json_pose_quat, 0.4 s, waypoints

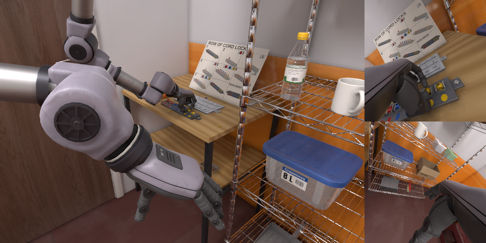R 167 -271 969, 0 0 -100, 100 0 0, 96, tips 15 -12 123, 26 105 124, 5 106 125, -16 106 122, -40 102 103. L 330 439 819, 20 11 -97, -76 -61 -22, 0, tips 15 -34 108, 22 -55 109, 5 -44 67, -12 -41 59, -27 -39 54. Base. Camera 131 -546 1273, 15 88 -45, 98 -17 -1
{"right": {"position": [0.167, -0.271, 0.969], "rotation": [0.000, -0.707, -0.707, 0.000], "gripper": 0.096, "thumb": [0.015, -0.012, 0.123], "index": [0.026, 0.105, 0.124], "middle": [0.005, 0.106, 0.125], "ring": [-0.016, 0.106, 0.122], "little": [-0.040, 0.102, 0.103]}, "left": {"position": [0.330, 0.439, 0.819], "rotation": [0.091, -0.896, 0.430, -0.066], "gripper": 0.000, "thumb": [0.015, -0.034, 0.108], "index": [0.022, -0.055, 0.109], "middle": [0.005, -0.044, 0.067], "ring": [-0.012, -0.041, 0.059], "little": [-0.027, -0.039, 0.054]}, "base": [0.000, 0.000, 0.000]}

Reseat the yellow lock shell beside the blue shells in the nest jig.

{"right": {"rotation": [0.001, -0.707, -0.707, -0.003]}, "left": {"position": [0.330, 0.438, 0.819], "rotation": [0.013, -0.902, 0.432, -0.007], "thumb": [0.016, -0.039, 0.107], "index": [0.022, -0.053, 0.108], "ring": [-0.011, -0.041, 0.059]}}
